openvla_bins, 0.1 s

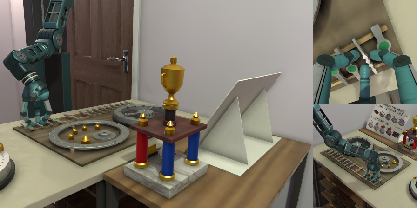R -466 69 976, -5 97 24, -99 -8 13, 24, tips 0 -21 153, 18 10 153, -18 10 152. Base. Camera 353, 5 -97 -24

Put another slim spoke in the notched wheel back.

128 128 128 128 128 128 43 128 128 128 128 128 128 128 128 128 128 128 128
